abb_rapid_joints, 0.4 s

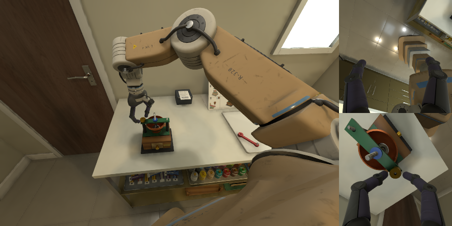R joints 115 3 -132 61 -64 40 44, 500 -185 191, 0 0 -100, -26 97 0, 31, tips 0 -24 146, 0 23 146. L joints 170 22 -142 100 -78 65 -130, 317 299 438, 0 0 -100, 0 -100 0, 126, tips 0 75 146, 0 -74 147. Torso joints 516. Base. Head -36 42. Camera 89 -48 593, 60 -44 -67, -58 -81 0
T_ROB_R: MoveAbsJ [114.8,2.7,-132.5,61.1,-64.3,40.1,43.6], vmax, fine, tool0;
T_ROB_R: g_MoveTo 31.0;
T_ROB_R: Set_thumb [0.0,-24.2,145.6];
T_ROB_R: Set_index [0.0,23.4,146.4];
T_ROB_L: MoveAbsJ [169.6,21.9,-142.2,100.0,-77.5,65.0,-129.8], vmax, fine, tool0;
T_ROB_L: g_MoveTo 126.1;
T_ROB_L: Set_thumb [0.0,74.5,146.0];
T_ROB_L: Set_index [0.0,-74.0,146.6];
Set_torso [516.4];
Set_base [0.0,0.0,0.0];
Set_head [-35.7,41.8];

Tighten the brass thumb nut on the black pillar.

T_ROB_R: MoveAbsJ [114.9,2.9,-132.0,61.3,-64.8,39.7,-10.8], vmax, fine, tool0;
T_ROB_R: g_MoveTo 30.9;
T_ROB_R: Set_thumb [0.0,-23.4,145.4];
T_ROB_R: Set_index [0.0,23.4,146.3];
T_ROB_L: MoveAbsJ [169.6,21.8,-142.3,99.8,-77.6,65.2,-130.0], vmax, fine, tool0;
Set_base [0.1,0.1,0.0];
